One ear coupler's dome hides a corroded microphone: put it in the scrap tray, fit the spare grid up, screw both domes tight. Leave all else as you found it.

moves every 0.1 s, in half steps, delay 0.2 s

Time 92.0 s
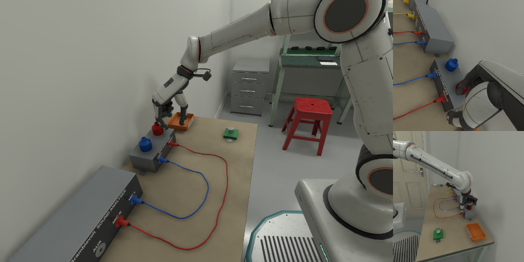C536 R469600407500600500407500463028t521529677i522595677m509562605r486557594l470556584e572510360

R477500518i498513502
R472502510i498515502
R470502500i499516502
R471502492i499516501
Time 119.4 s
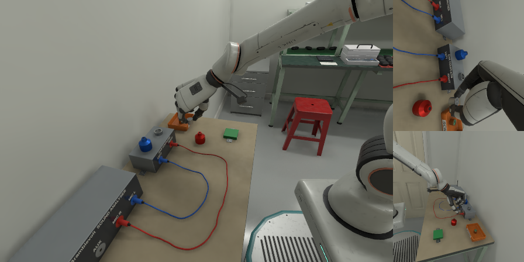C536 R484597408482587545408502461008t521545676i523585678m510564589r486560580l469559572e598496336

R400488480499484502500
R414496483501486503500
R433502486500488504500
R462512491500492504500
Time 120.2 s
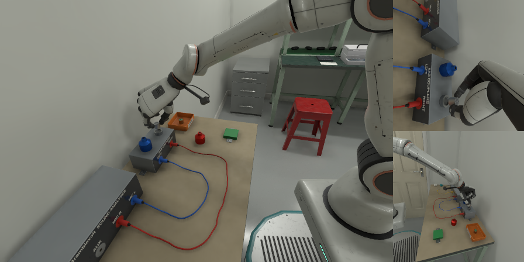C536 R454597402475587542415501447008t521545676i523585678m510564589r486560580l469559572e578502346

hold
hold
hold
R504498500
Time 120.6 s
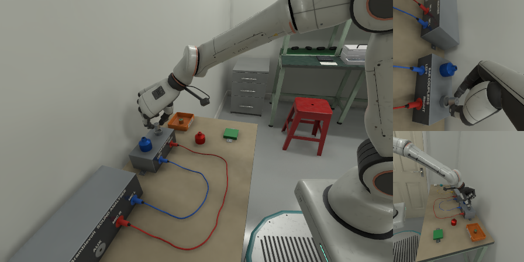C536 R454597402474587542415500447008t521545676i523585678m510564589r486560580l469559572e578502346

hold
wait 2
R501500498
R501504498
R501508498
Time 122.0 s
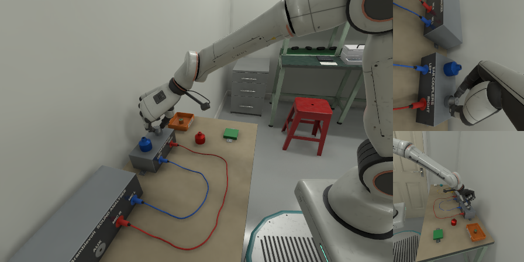C536 R454601402474587542415500447008t521545676i523585678m510564589r486560580l469559572e577503347

R503504499
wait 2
R503502499t502509498i501492498
Rt500503499i500497499
R503500499t500499500i500501500
R501498498t500499500i500501500
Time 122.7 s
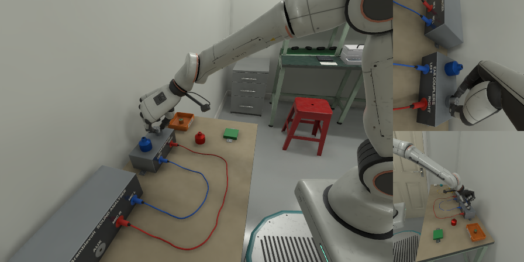C536 R454602402474587542415500447009t521544676i522586678m510564589r486561579l469559572e577503347

R500496500t500498500i500502500
R503490499t501500500i500499500
R512470490498500499500t500497500i499503500
R524452483496500498500t500492500i499510500m500498504r500500504l501498504
R553456494486504493500t500486500i499515500m500497506r500498505l500498504
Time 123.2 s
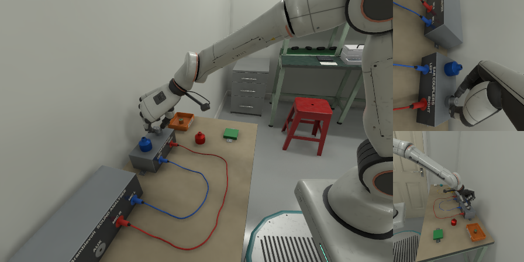C536 R454601401474587542415500447011t521543676i522587678m510564589r486561579l469559572e577503347

R579478514475510487500t500485500i499516500m499499511r500497510l501498508
R589502528470514484500t500491500i500510500m499500508l501498506
R592520532466514482500m500501508r500500505l500500504
R593532533466512482500m500500503r500500503l500500502
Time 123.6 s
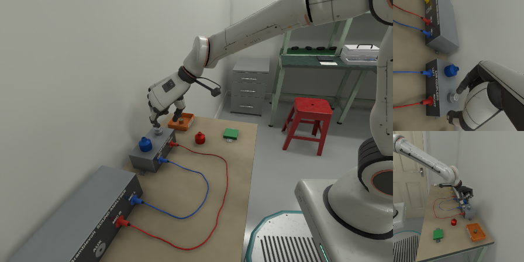C536 R467594401481593532413499451034t521528676i521604678m509562599r486558588l469557579e584500344

R591536534469512482500m500500503r500500503l500500503
R577536526473512483500m500500502
R560534520478508486500l501500502
R545530514485506490500
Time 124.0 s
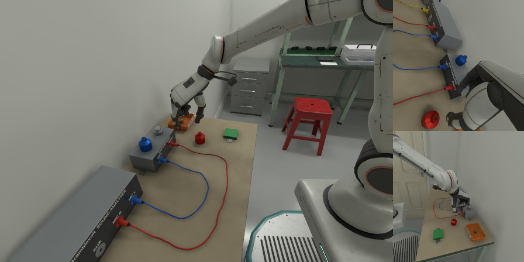C536 R488602407495600508408499461037t521526676i522607678m509562604r486558593l469556584e586501351

R528522510490504493500r500499501l501499501
R516512504
hold
hold
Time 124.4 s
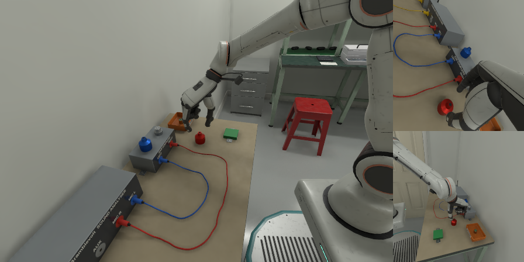C536 R495606409500600500407500463037t521526676i522607678m509562605r486557594l470555585e586502354

hold
R501522498t500501500i500499499
R501546498500502500500t500505500i500494499m500500499r500500499l500501499
R501556498t501502500i500498500m500500501
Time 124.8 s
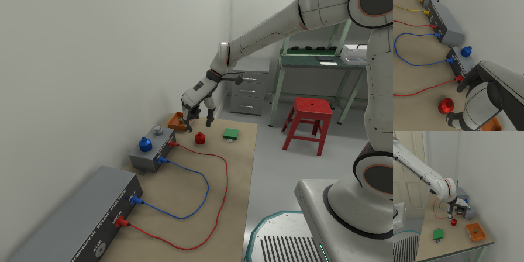C536 R495607409500600500407500463037t521526676i522607678m509562605r486557594l470555585e586502355

R501548498t500506500i500495500m500500499l500500499
R502536496t500499500i500502500m500500501l500500501
R501520498t500501500i500498500r500500501
R503510499t500504500i500496500
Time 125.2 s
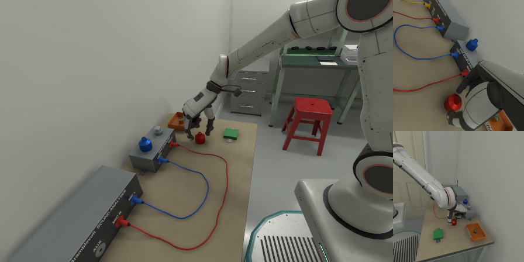C536 R495619409501600500407501464030t521531677i522602678m509562605r486557593l470556584e583504358

R503508499i500496500
Rt500504500i500496500
Rt500504500i499496500
Rt500504500
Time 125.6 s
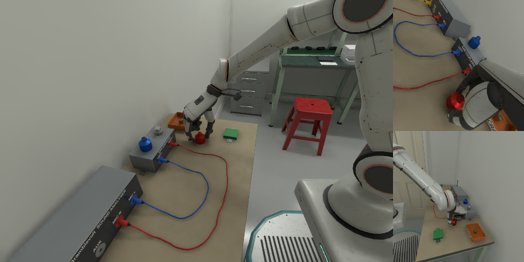C536 R495621409500600500407500464025t521534677i522600678m509562605r486557594l470556585e582505359

Rt500499500i499500500
Rt500506499i501493499m500500498r500501498l501500498
Rt501513497i502486497m500499495r500500496l501500496
R500494500t501519495i502482495r500500496
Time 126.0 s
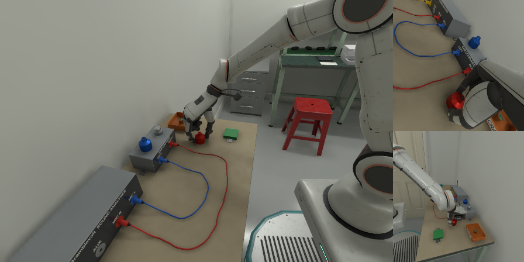C536 R495621409500600500407500464024t521535677i521598678m509562605r486557594l470556585e582505359

R498474499m500500495r500500496l501501496
R494450499t501519496i502482496m500500495r500500496l501501496
R475432496m500500496r500500496
R453426491m500500496r500501496l500501497
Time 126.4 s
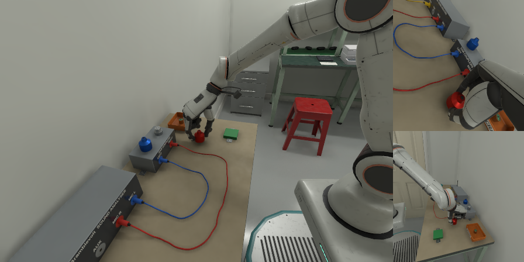C536 R495618409500600500407500464020t521537676i521596678m509561599r486557589l470556580e582505358

R436430489i503481495m500500496r500501496l500501497
R427438489m500500496r499501496l500501497
R425444488m500501496r499501496l500501497
R421446486
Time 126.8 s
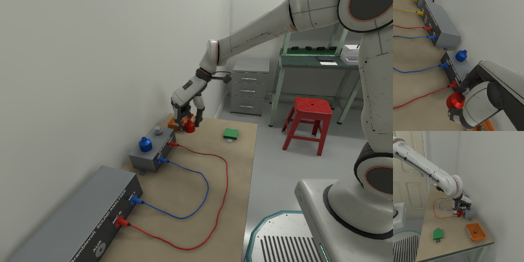C536 R484603408501600500407501464020t521537676i521596678m510561593r486558584l470558576e581504356

R421450488m500502498r500502498l500501498
R422454489
R430462488
R445474489m500501499r499502499
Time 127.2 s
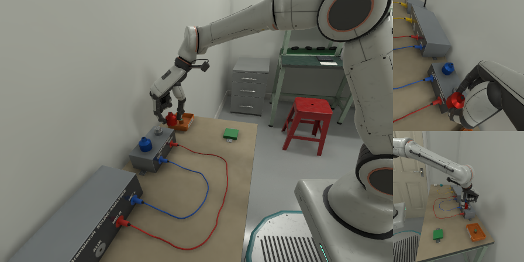C536 R464590405502600500407501464021t521537677i521596678m509563590r486559580l469559573e571509358

R459484492
R471490494
R488496498
hold
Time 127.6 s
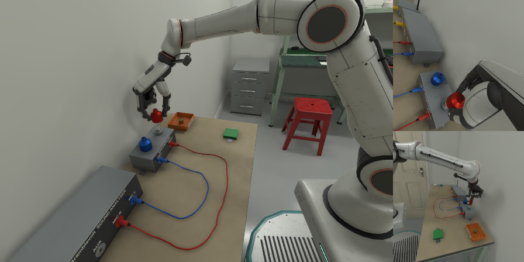C536 R454587403501600500407501464022t521537677i521596678m509564589r485561579l469559572e565513360

R503498499
hold
hold
R503510499
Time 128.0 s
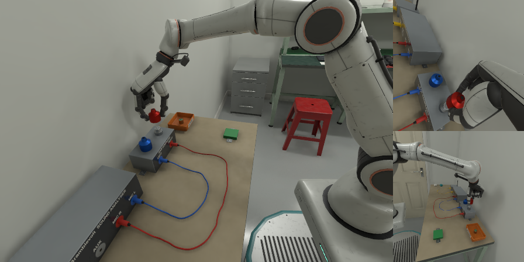C536 R453587403501600500407501464022t521537677i521596678m509564589r485561579l469559572e565513360

R503524499
R503536499
R503540499501498503500
R503538499
R504532497
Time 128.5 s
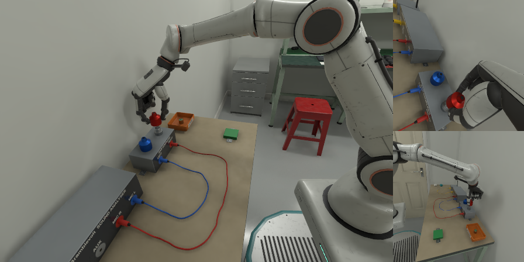C536 R453591403501600500407501464022t521537677i521596678m509564589r485561579l469559572e565514360

R502522496
R501514498
R503506499
R503504499
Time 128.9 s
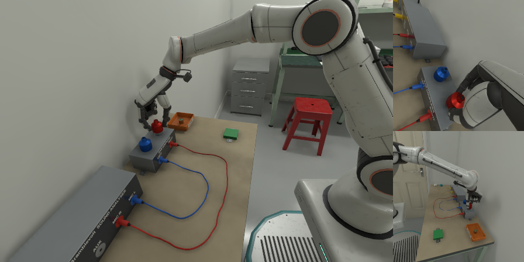C536 R453599403500600500407500463022t521537677i521596678m509564589r485561579l469559572e564514361

hold
hold
hold
R503498499500520500500
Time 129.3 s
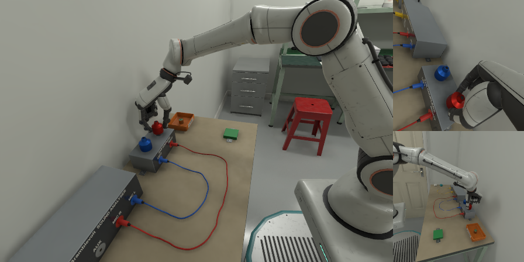C536 R454600403500600500407500463022t521537677i521596678m509564589r485561579l469559572e564514361

R503496499500540500500
R503496499501552503500
R503496499501558503500
R501496498502556501500
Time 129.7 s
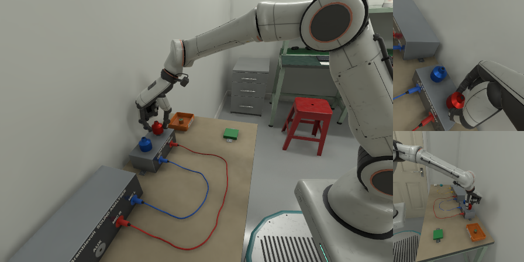C536 R454600403500600500402500482022t520537677i522596678m509564589r485561579l469559572e566512358

R501496498503550499500
R503496499502546501500
R503496499502542501500
R501496498503542499500
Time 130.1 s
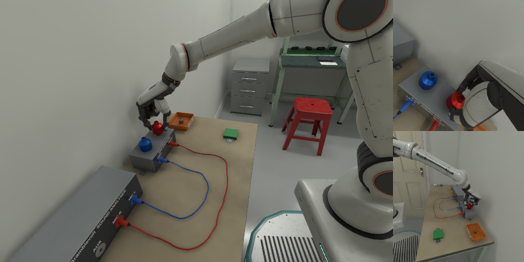C536 R454601403500600499403500523022t520537677i522596678m509564589r485561579l469559572e571507351

R501496498503542499500
R501496498502542501500
R501496498502542501500
R501496498503544499500
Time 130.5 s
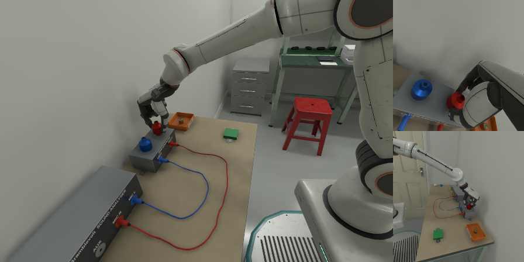C536 R454601403500600499415500553022t520537677i522596678m509564589r485561579l469559572e572505347

R504496497504538497500t502510498i501490498
R506494497t500501500i500499500
R511492492501504498500t500499500i500501500
R514494487t500498500
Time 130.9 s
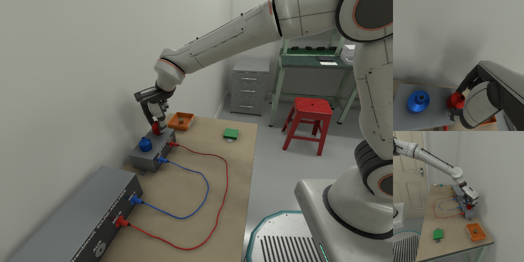C536 R454601403500600500433500575022t520537676i521597678m509564589r485561579l469559572e571505344

R514496487t500496500i500499499
R509498491t500496500i501497499
Rt501493500i501498499m500499505r500499502l500499502
Rt501495500i501496499m500499508r500497509l500499505
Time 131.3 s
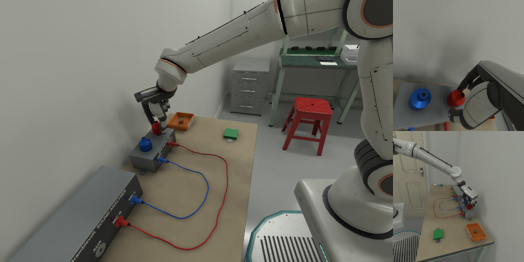C536 R456600401500600501434499575030t520535676i521607679m509564589r485561579l469559572e572504343

Ri501495499m499499508r500499507l501498505
R507498499t501499500i501494499m499500509r500499504l501497508
R512498504i501493499m500499508r500500503l501498506
R519498507i500492499m500499506l501499505
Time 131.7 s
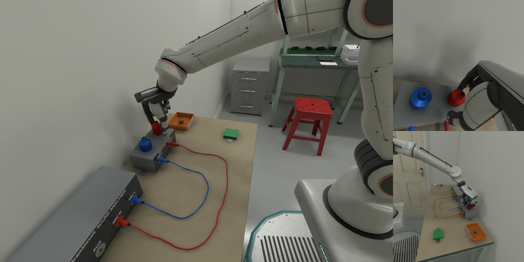C536 R456600401500600500434500575035t521529676i521609678m509563597r486559587l469557578e572504342

R526500507i500491499r500500503
R531500500i500491499r500500503l501500502
R531500493i501490499m500500501r500500503
R529500488r500499502
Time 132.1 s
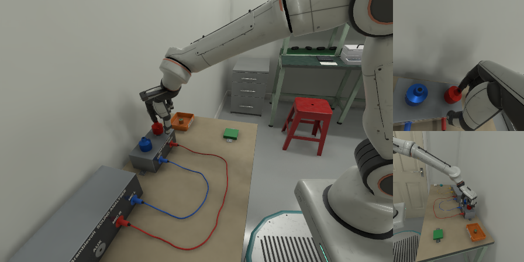C536 R459600403500600501434499575034t521529676i521608678m509562605r486558590l470556584e574503342

R525500482i502489499r500499502
R520498474i502489499
R515498472
R508498468i502492499
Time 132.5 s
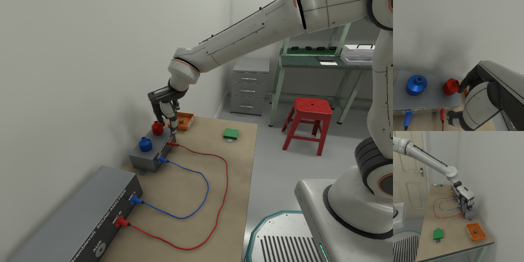C536 R465600401500600501434499575033t521529676i520605678m509561605r486557593l470556585e579501341

R501498464
R493498465i502500500
R486500470i501503501
R482502475i500506501
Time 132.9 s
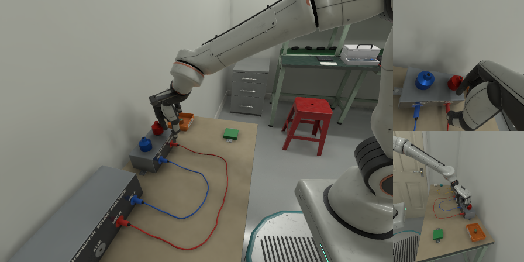C536 R467600395500600501434499576028t521529676i522595677m509561605r486557594l470556585e582500338

R476502481i500508501
R473502491i499509501
R471502499i499510501
R474502507i498512501
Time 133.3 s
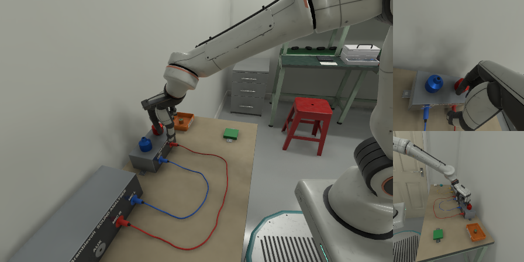C536 R462600390500600501434499575029t521529676i523596677m509562605r486557594l470556585e580500337

R477502515i498513502
R482502522i498513502
R486502527i497513501
R493502530i497509500
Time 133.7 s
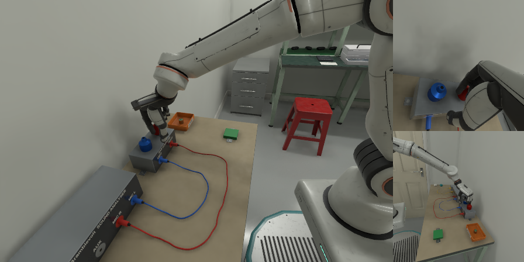C536 R456600390500600501433499574031t521529676i523601678m509562605r486557594l470556585e575502338

R500500531i497505500
R505498530i498500500
R509498527i499497500
R514498525i500495500
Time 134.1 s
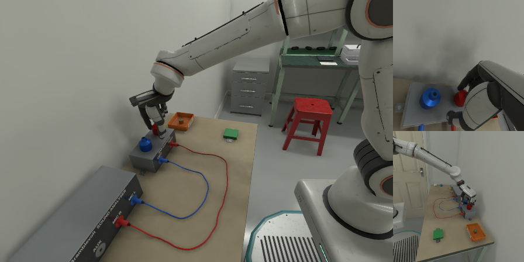C536 R454600396500600500433500574037t521529676i520614679m509562605r486557594l470556585e572504341

R518500521i501494499
R524498515i501494499
R527498509i501494499
R528498503i501493500
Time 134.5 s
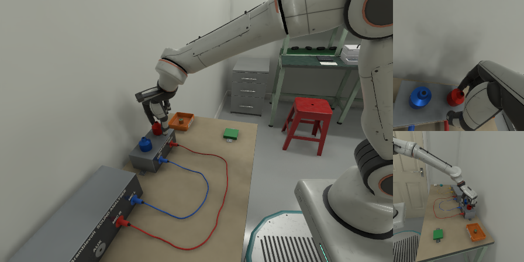C536 R458600402500600500434500575035t521529676i520610678m509562605r486557594l470556585e574504343

R529500497i501493500
R528498490i501492499
R524500483i501491499
R521498477i501491499
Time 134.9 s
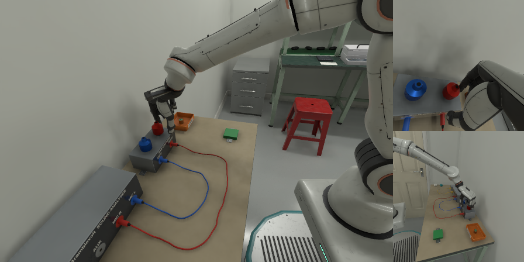C536 R463600402500600500434500575035t521529676i521609678m509562605r486557594l470556585e578502341

R515498472i502491499
R509498469
R501498467i502494500
R493498465
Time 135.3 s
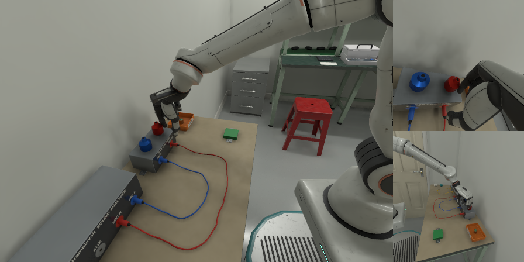C536 R467600399500600501435500576032t521529676i520603677m509561605r486557594l470556585e581500339

R485498468i501501501
R480500474i501504501
R476502481i500506501
R472502488i500508501
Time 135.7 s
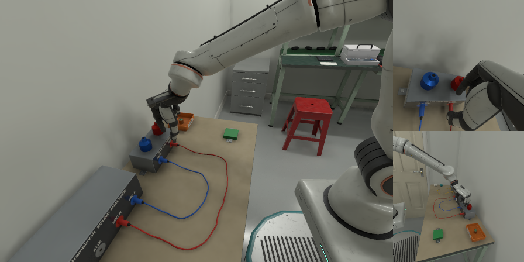C536 R466600392500600501434499575029t521529676i522596677m509561605r486557594l470556585e582500337

R469500495i499510501
R470500505i499511501
R475500514i499512501
R480500521i498512501
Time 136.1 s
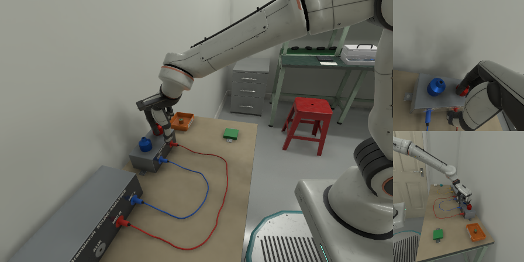C536 R459600389500600501434500575029t521529676i523598678m509562605r486557594l470556585e577502338

R484500526i497512501
R489500530i497512501
R496500529i497507500
R503500529i497502499
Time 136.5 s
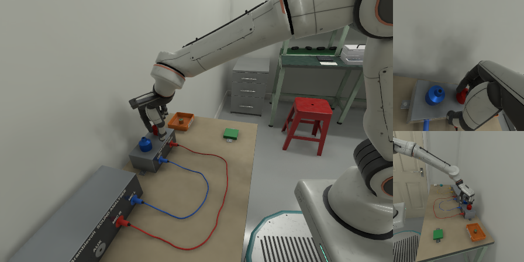C536 R454600394500600500433500574036t521529676i522610679m509562605r486557594l470556585e572504340

R508498529i498498499
R512498524i499495500
R517498520i500494500
R521498516i501494500
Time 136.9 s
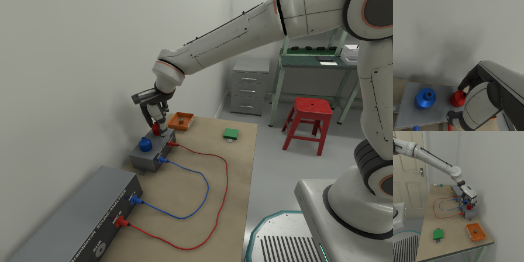C536 R455600399500600500433500575037t521529676i520612678m509562605r486557594l470556585e572504342

R526498511i501493500
R527498505i502493500
R529498497i501492499
R528498490i501492499
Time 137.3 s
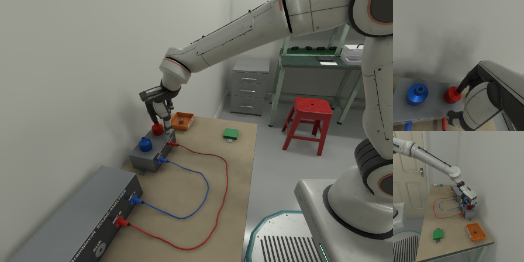C536 R460600403500600500434500575035t521529676i520609679m509562605r486557594l470556585e575503342

R526498484i501491499
R520498479i502491499
R516498474i502491499
R509498469
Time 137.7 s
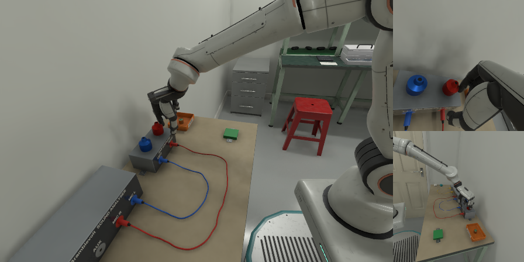C536 R465600401500600501434500575034t521529676i520607678m509562605r486557594l470556585e579501341

R502496465
R495496466i502497500
R487498468i501501500
R480502474i501503501
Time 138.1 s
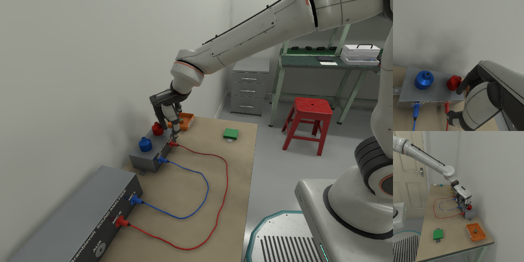C536 R467600395500600501434499575030t521529676i522598677m509561605r486557594l470556585e582500338

R475502478i500505501
R473502486i500507501
R471500496i499508501
R470500505i499509501
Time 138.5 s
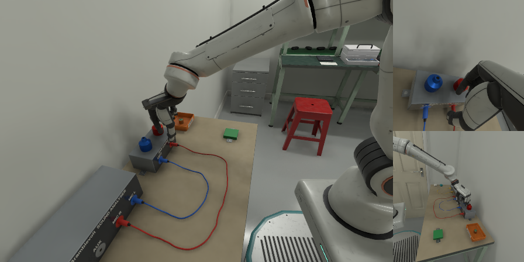C536 R463600390500600501434499575029t521529676i523598677m509562605r486557594l470556585e581500337

R474500511i499510501
R477500518i498512502
R483500525i497512501
R489500530i497511501
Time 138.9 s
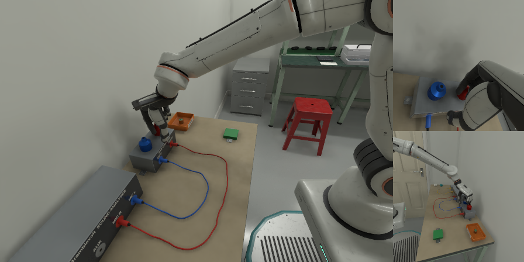C536 R457600390500600500433500574030t521529676i523599677m509562605r486557594l470556585e576502338

R495500531i497508500
R502500530i497503500
R508500529i498498500
R510498523i499496500
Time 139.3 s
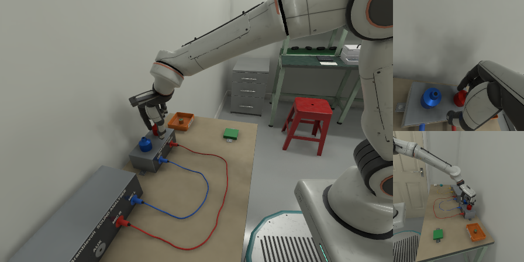C536 R454600397501600500433500574037t521529676i520613679m509562605r486557594l470556585e572504341

R511498517i500494500
R511498510i501494499
Ri501494499
Ri501494499
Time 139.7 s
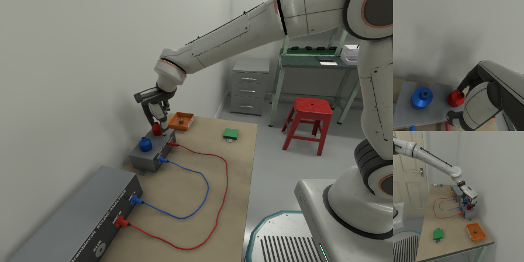C536 R456600401500600500433500575036t521529676i520610679m509562605r486557594l470556585e572504342

Ri501493499
Ri501492499
R504496500500496500500
R511496506500488500500i501491499
R518498509500480500500
R526498511500472500500i501490499
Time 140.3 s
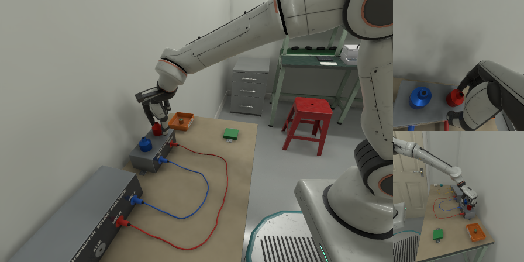C536 R456600401500600500432500573035t521529676i521608678m509562605r486557594l470556585e573504343

R530498511499468502500
R531498509499466502500i501489499
R531500505500464500500i501488499
R527500500500464500500
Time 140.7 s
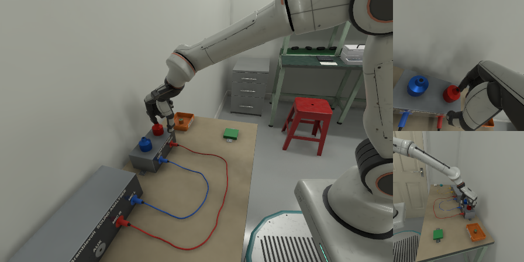C536 R461600404500600500418500557035t521529676i521608678m509562605r486557594l470556585e578502344

R526500498497464501500i502490499
R523500494497464501500
R520500492498466499500i502496500
R517500489498466499500i501500500
